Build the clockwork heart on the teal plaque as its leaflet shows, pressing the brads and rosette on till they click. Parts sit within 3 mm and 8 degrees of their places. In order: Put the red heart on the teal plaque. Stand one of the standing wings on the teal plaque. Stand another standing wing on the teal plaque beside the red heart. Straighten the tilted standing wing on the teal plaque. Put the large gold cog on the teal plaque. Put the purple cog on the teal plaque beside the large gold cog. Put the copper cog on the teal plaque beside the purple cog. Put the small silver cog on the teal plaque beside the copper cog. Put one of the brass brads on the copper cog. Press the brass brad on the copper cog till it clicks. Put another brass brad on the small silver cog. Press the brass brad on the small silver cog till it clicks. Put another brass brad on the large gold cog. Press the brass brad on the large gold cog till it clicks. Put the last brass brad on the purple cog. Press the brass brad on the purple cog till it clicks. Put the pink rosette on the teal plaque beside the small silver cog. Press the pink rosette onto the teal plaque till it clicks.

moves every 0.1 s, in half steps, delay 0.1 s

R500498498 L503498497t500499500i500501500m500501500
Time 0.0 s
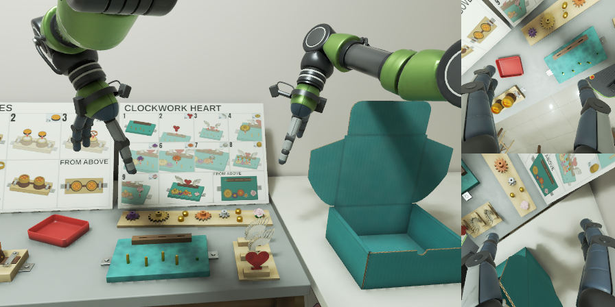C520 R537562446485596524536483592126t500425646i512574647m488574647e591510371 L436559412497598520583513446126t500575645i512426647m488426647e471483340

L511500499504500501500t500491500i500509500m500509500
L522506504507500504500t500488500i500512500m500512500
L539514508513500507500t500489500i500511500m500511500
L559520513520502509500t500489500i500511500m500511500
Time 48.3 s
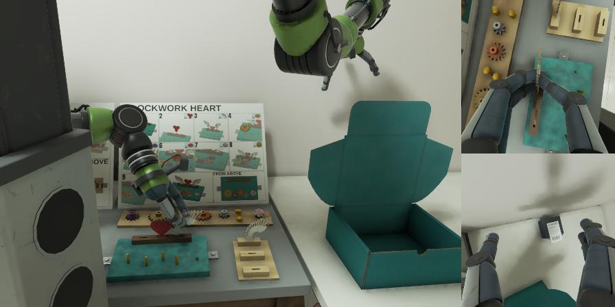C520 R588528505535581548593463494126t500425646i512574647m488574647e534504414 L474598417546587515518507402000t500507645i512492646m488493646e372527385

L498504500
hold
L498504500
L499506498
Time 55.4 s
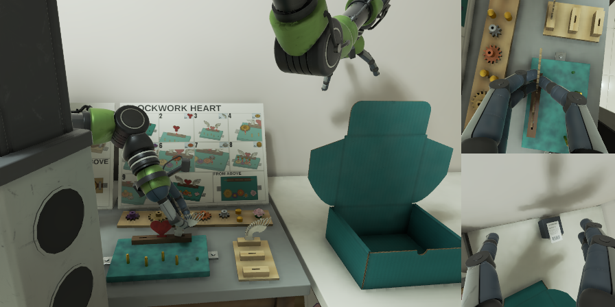C520 R588528506535581548593463494126t500425646i512574647m488574647e534504414 L475599416547587514515508401000t500507645i512493646m488493646e372527385

L499504498
L499504498
L497506497
hold
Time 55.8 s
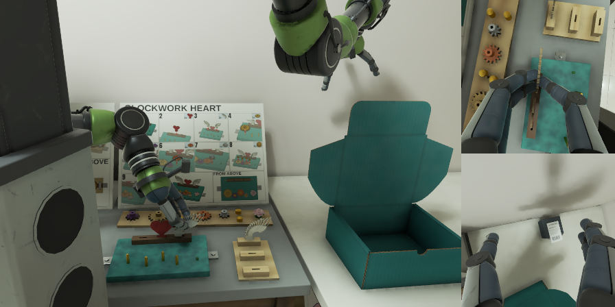C520 R588528506535581548593463494126t500425646i512574647m488574647e534504414 L475599416547587514515508401000t500507645i512493646m488493646e372527385

L498506500
hold
L498508500
L497506497
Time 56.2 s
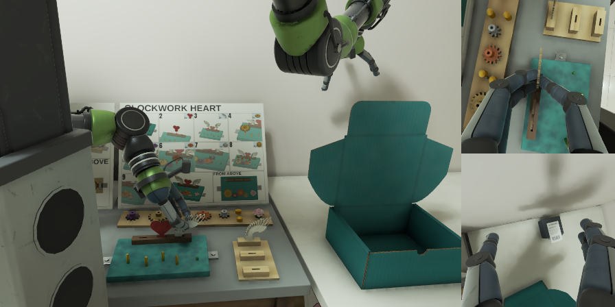C520 R588528505535581548593463494126t500425646i512574647m488574647e534504414 L475599416547587514515508401000t500507645i512493646m488493646e372527386

L497504497
hold
hold
L497502497
hold
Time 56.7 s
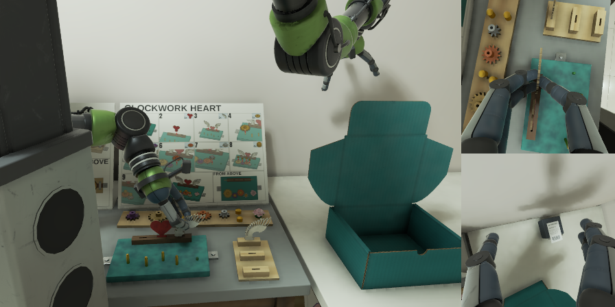C520 R588528505535581548593463494126t500425646i512574647m488574647e534504414 L475599416547587514515508401000t500507645i512493646m488493646e372527386

hold
hold
L496502499
L498500500
hold
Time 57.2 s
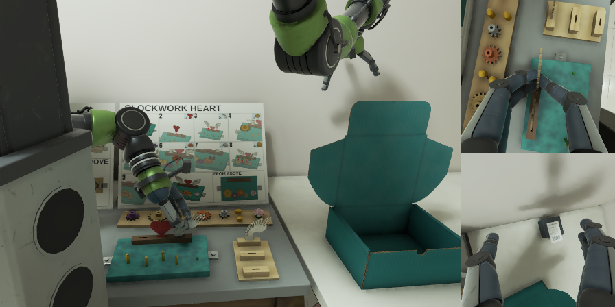C520 R588528506535581548593463494126t500425646i512574647m488574647e534504414 L475599416547587514515508401000t500507645i512493646m488493646e372527386

L499498496
hold
L499498496502500500500
L496496499
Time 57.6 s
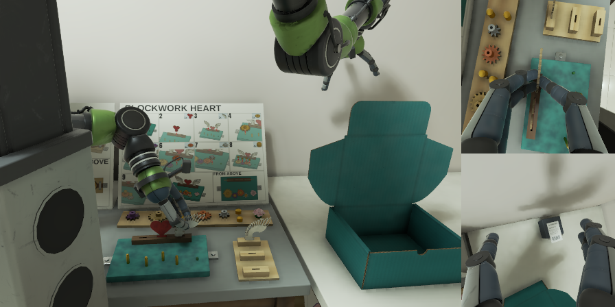C520 R588528506535581548593463494126t500425646i512574647m488574647e534504414 L475599416547587514515508401000t500507645i512493646m488493646e372527386

hold
L496498499
L496502499
hold
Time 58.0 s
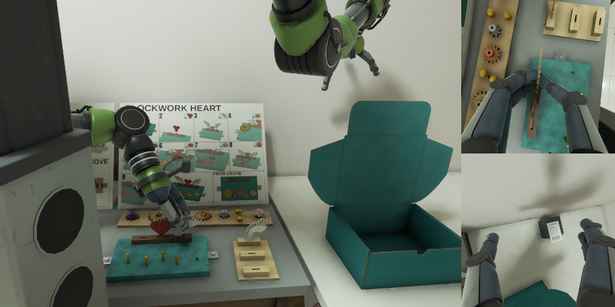C520 R588528505535581548593463494126t500425646i512574647m488574647e534504414 L475599416547587515515508402000t500507645i512493646m488493646e372527386

L498504500
L499506498
hold
L496504499
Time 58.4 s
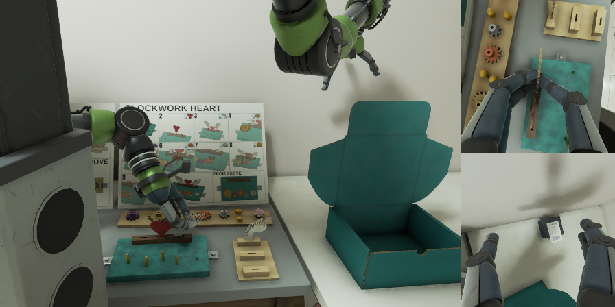C520 R588528505535581548593463494126t500425646i512574647m488574647e534504414 L475599416547587515515508402000t500507645i512493646m488493646e372527386

L496502499
L496498501
hold
L496498501
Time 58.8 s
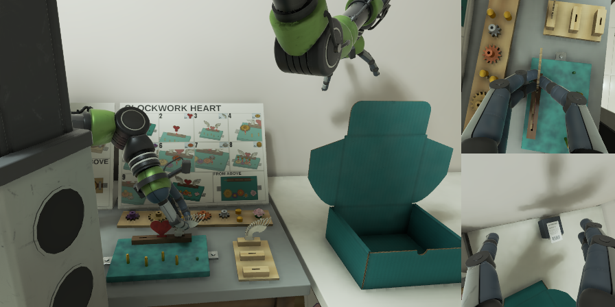C520 R588528505535581548593463494126t500425646i512574647m488574647e534504414 L475599416547587515515508402000t500507645i512493646m488493646e372527386

L500498502
hold
L502500500
L502502500
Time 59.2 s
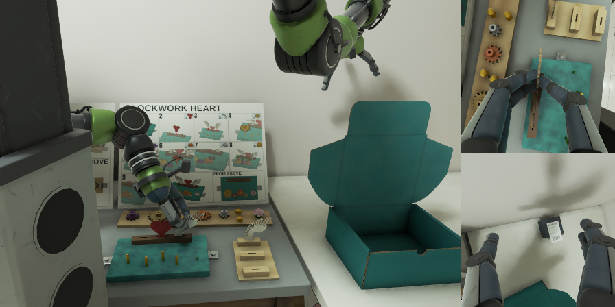C520 R588528505535581548593463494126t500425646i512574647m488574647e534504414 L475599416547587515515508402000t500507645i512493646m488493646e372527386

Lt500484492m500513494
L500504500
L498506500
hold
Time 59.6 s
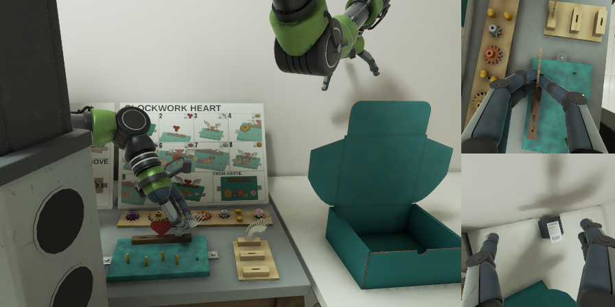C520 R588528505535581548593463494126t500425646i512574647m488574647e534504414 L475599416547587515515508402000t500507645i512493646m488493646e373527386

L499504498
hold
hold
hold
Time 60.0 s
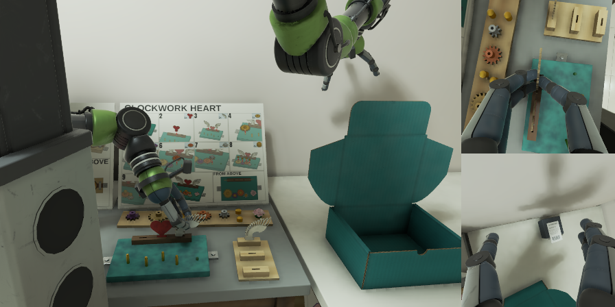C520 R588528505535581548593463494126t500425646i512574647m488574647e534504414 L476600416547587515515508402000t500507645i512493646m488493646e373527386

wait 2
L496504499498500501500
L496502499
hold
L499498498
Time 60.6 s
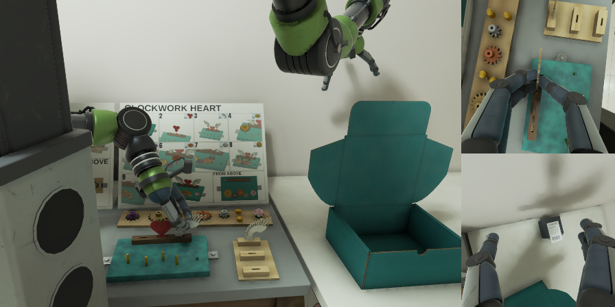C520 R588528505535581548593463494126t500425646i512574647m488574647e534504414 L476600416546588514515508401000t500507645i512493646m488493646e373528386

L498500500
L499498498
L499498496
hold
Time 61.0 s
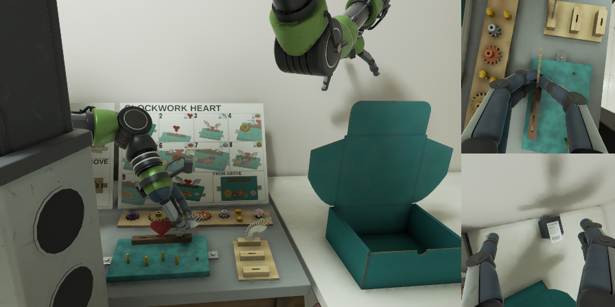C520 R588528506535581548593463494126t500425646i512574647m488574647e534504414 L476599416546588514515507401000t500507645i512493646m488493646e373528386

L499502498
hold
L498504500
hold
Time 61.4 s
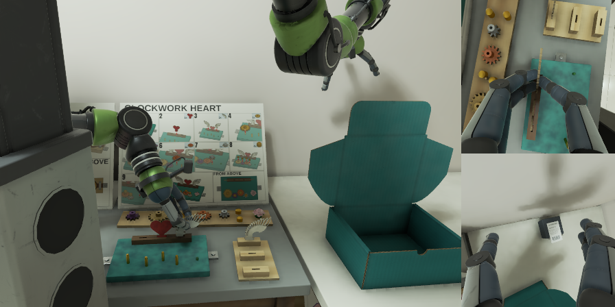C520 R588528506535581548593463494126t500425646i512574647m488574647e534504414 L476599416546588514515507401000t500507645i512493646m488493646e373528386

L496504499
hold
L495500497
L492500498
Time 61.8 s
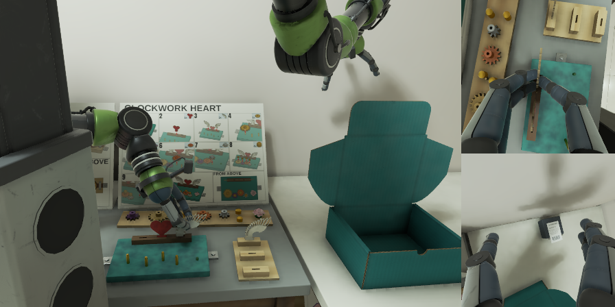C520 R588528505535581548593463494126t500425646i512574647m488574647e534504414 L476600416546588514515507401000t500507645i512493646m488493646e373528386

hold
L491498502
L495498503
L496498501
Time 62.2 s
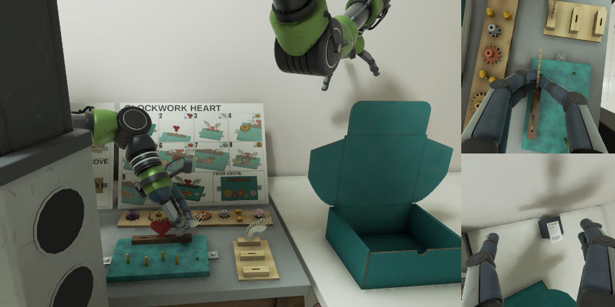C520 R588528505535581548593463494126t500425646i512574647m488574647e534504414 L475599416546588514515507401000t500507645i512493646m488493646e373528386

L500498500
L501498502
L501500502
L501502502
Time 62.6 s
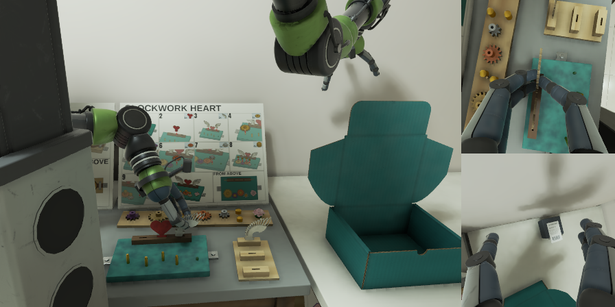C520 R588528505535581548593463494126t500425646i512574647m488574647e534504414 L475599416546588514515507401000t500507645i512493646m488493646e373528386

L500504500
hold
L498504500
hold
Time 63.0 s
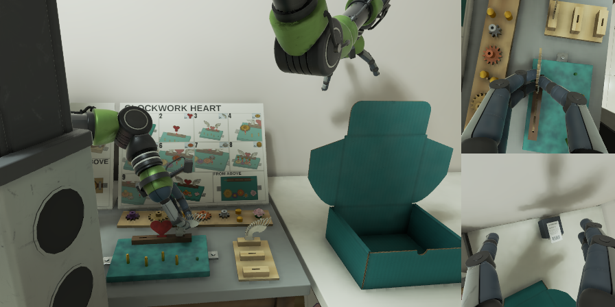C520 R588528505535581548593463494126t500425646i512574647m488574647e534504414 L476599417546588514515507401000t500507645i512493646m488493646e374528386

L497504497
L497504497
hold
hold
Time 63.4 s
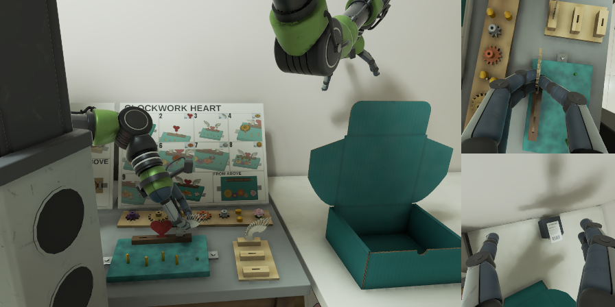C520 R588528505535581548593463494126t500425646i512574647m488574647e534504414 L476600417546588514515507401000t500507645i512493646m488493646e374528386

hold
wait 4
L497502497
hold
hold
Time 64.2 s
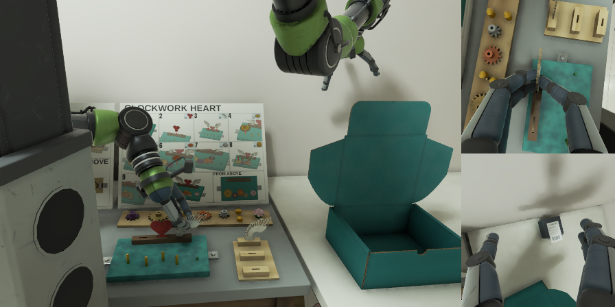C520 R588528505535581548593463494126t500425646i512574647m488574647e534504414 L476600416546588514515507401000t500507645i512493646m488493646e374528386

L496504499
L496502499
L497500497
L499500498
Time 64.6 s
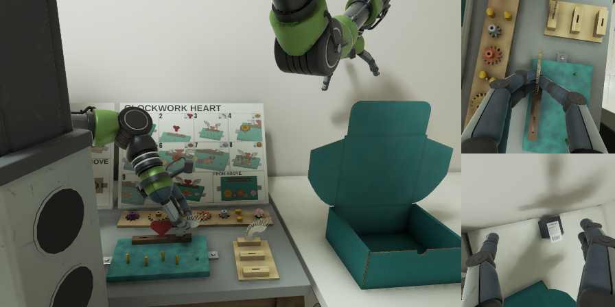C520 R588528505535581548593463494126t500425646i512574647m488574647e534504414 L476600417546588514515507401000t500507645i512493646m488493646e374528386

L499498498
L499496496
L499498496
L501498494500500500500
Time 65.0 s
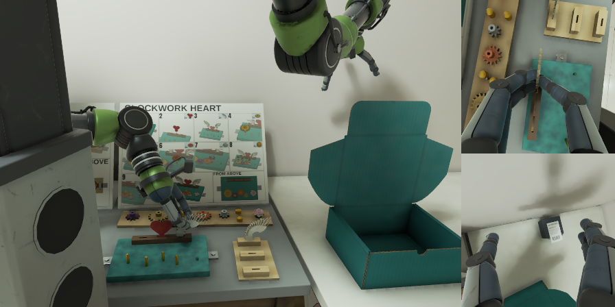C520 R588528506535581548593463494126t500425646i512574647m488574647e534504414 L476599416546588514515507401000t500507645i512493646m488493646e374528386

L500496494
L499498496
hold
L499504498
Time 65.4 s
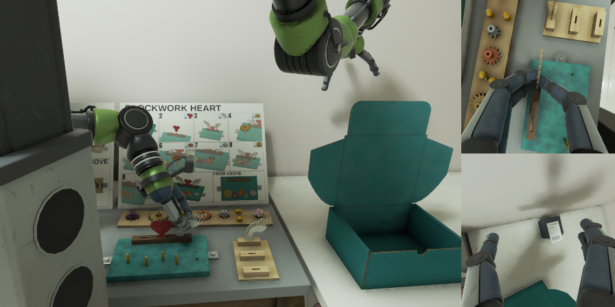C520 R588528506535581548593463494126t500425646i512574647m488574647e534504414 L476599416546588514515507401000t500507645i512493646m488492646e373528386

L499504498
L499506498
hold
L497504497
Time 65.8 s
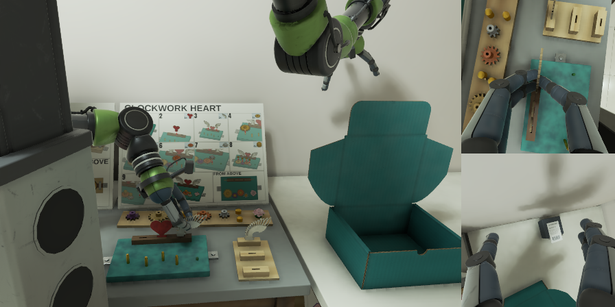C520 R588528506535581548593463494126t500425646i512574647m488574647e534504414 L476600416546588514515507401000t500507645i512493646m488492646e374528386

L496504499
hold
hold
hold
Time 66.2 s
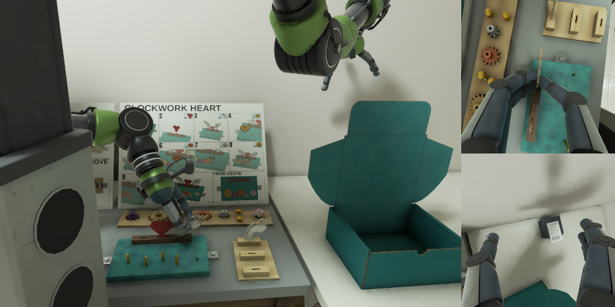C520 R588528505535581548593463494126t500425646i512574647m488574647e534504414 L476600416546588514515507401000t500507645i512493646m488493646e374528386

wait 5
L494502499
L493500496
L489498495
L491500496
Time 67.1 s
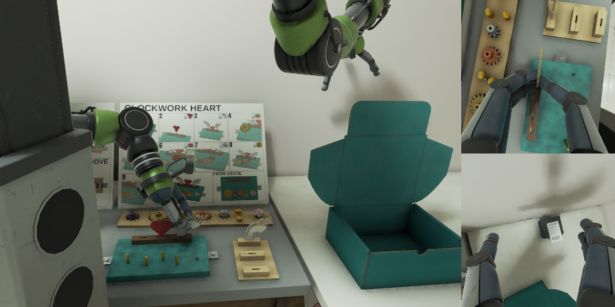C520 R588528505535581548593463494126t500425646i512574647m488574647e534504414 L476600416546588514515507401000t500507645i512493646m488493646e374528386

L490498498
L496500499
hold
L499504498
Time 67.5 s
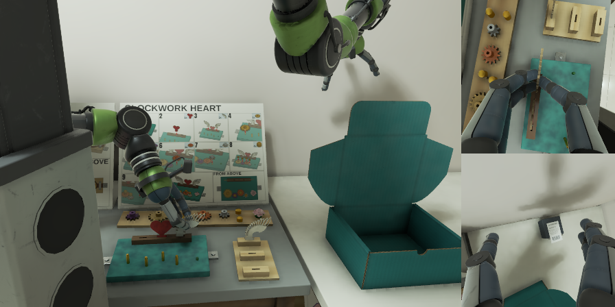C520 R588528505535581548593463494126t500425646i512574647m488574647e534504414 L475599416546588514515507401000t500507645i512493646m488492646e373528386

L499504498
hold
L496504499
L492502498
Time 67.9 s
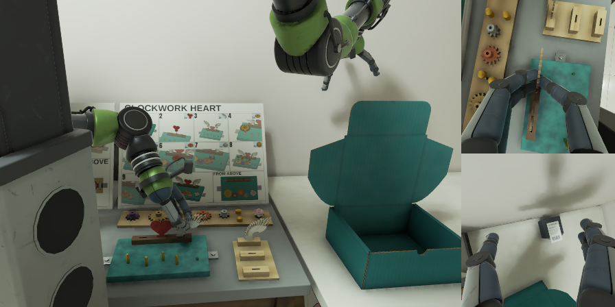C520 R588528505535581548593463494126t500425646i512574647m488574647e534504414 L476599416546588514515507401000t500507645i512493646m488492646e373528386

L490500499
L490500499
L491498502
L496498499
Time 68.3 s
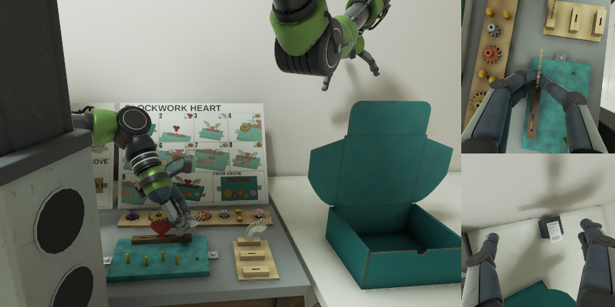C520 R588528505535581548593463494126t500425646i512574647m488574647e534504414 L475599416546588514515507401000t500507645i512493646m488492646e373527386

L498500500
L500502498
L500504500
hold
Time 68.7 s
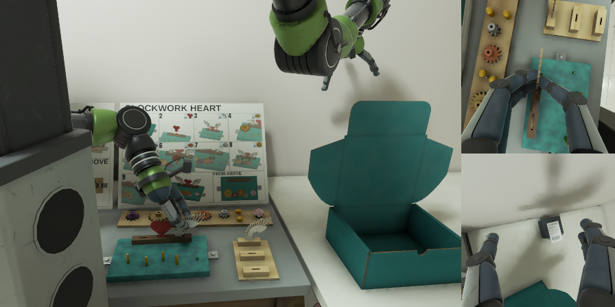C520 R588528505535581548593463494126t500425646i512574647m488574647e534504414 L475599416546588514515507401000t500507645i512493646m488492646e373528386

L498504500
L496504501
hold
hold
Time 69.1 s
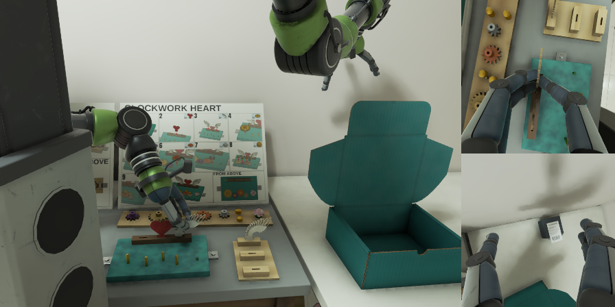C520 R588528505535581548593463494126t500425646i512574647m488574647e534504414 L475599416546588514515507401000t500507645i512493646m488493646e373528386

hold
L494502499
hold
L495504497
L495508497
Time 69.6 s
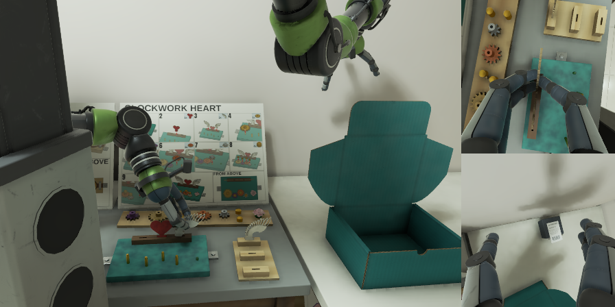C520 R588528505535581548593463494126t500425646i512574647m488574647e534504414 L475599416546588514515507401000t500507645i512493646m488493646e373528386

hold
L494508499t500488494i500511495m500510496
Lt500496498i500504498m500504499
Lt500501500i500499500m500499500
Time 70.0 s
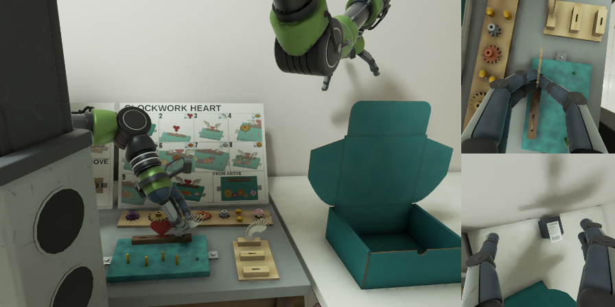C520 R588528505535581548593463494126t500425646i512574647m488574647e534504414 L475599416546588514515507401000t500507645i512493646m488493646e373527386

Lt500502500i500498500m500498500
Lt500503500i500497500m500497500
Lt500504500i500496500m500496500
Lt500507500i500494500m500494500
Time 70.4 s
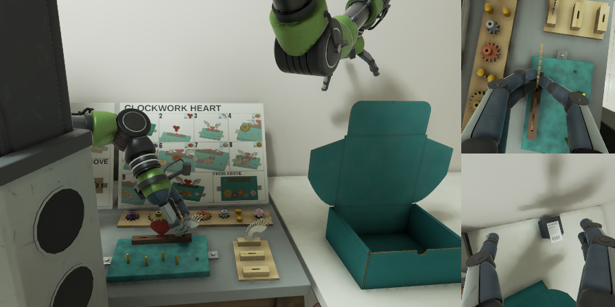C520 R588528506535581548593463494126t500425646i512574647m488574647e534504414 L475601416546588514515507401002t500510645i512491646m488490646e373528386

Lm500496500
Lm500497500
hold
hold
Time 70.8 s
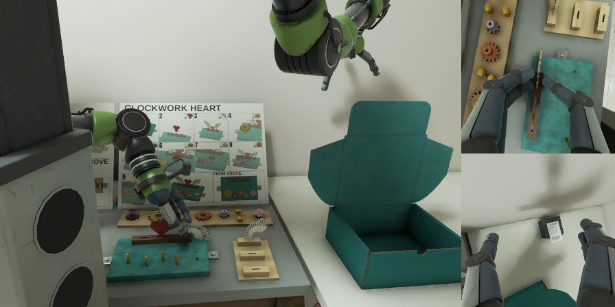C520 R588528505535581548593463494126t500425646i512574647m488574647e534504414 L475601416546588514515507401014t500516645i512485646m488485646e373528386

hold
L491478496
L481456493
L473432491
L475420494500500502500
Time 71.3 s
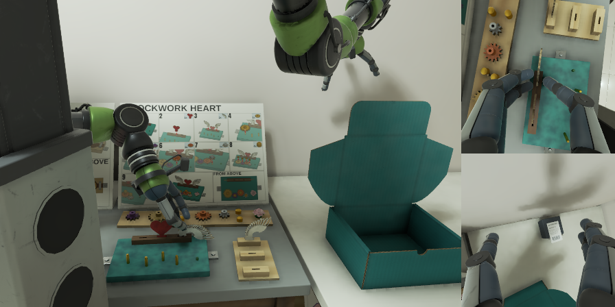C520 R588528506535581548593463494126t500425646i512574647m488574647e534504414 L473597416546588514515507401015t500517645i512485646m488485646e372527385

L504414501500500506500
L545416511499500512500
L590438511498504516500
L625462505497508520500
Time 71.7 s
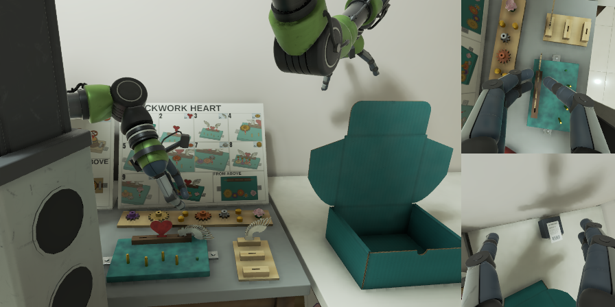C520 R588528505535581548593463494126t500425646i512574647m488574647e534504414 L477583416542590513515508401015t500517645i512485646m488485646e374528387

L643486500496510522500
L649500497498508524500
L641522497497506526500
L625540497498504524500
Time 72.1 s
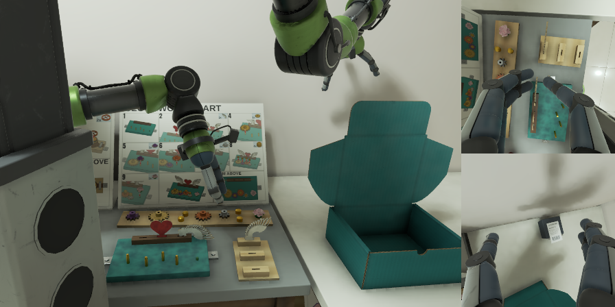C520 R588528506535581548593463494126t500425646i512574647m488574647e534504414 L500582417530595510509508401015t500517645i512485646m488485646e400528398

L587558498497502518500
L550562498
L521548499499500504500
hold
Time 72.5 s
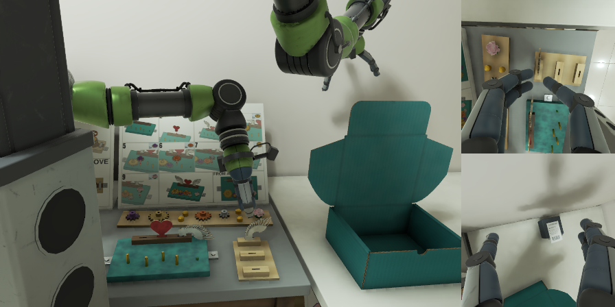C520 R589528505535581548593464494126t500425646i512574647m488574647e534504413 L511591416522597509508507401015t500517645i512485646m488485646e414525402

hold
hold
hold
hold
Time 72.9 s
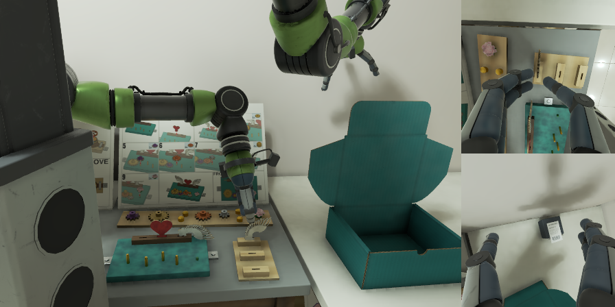C520 R588528505535581548593463494126t500425646i512574647m488574647e534504413 L512593416522597509508507401015t500517645i512485646m488485646e416525403

L504504501500500508500
L508512502498498514500
L512524503500498516500
L512534503
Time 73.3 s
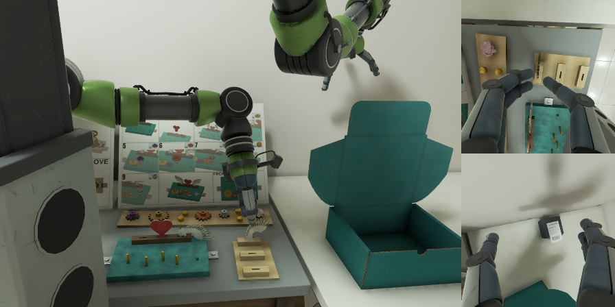C520 R588528505535581548593463494126t500425646i512574647m488574647e534504413 L512594417517598509508507401015t500517645i512485646m488485646e419524404

L508542502500500506500
L506544501
L502532500
hold
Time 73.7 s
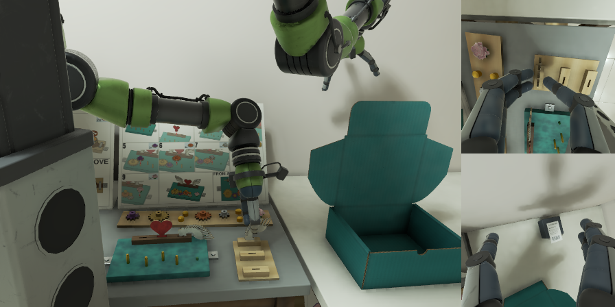C520 R588528505535581548593463494126t500425646i512574647m488574647e534504413 L514601417513599509508508401015t500517645i512485646m488485646e425521405

hold
Lt500497500i500503500m500503500
Lt500496500i500504500m500504500
Lm500504500
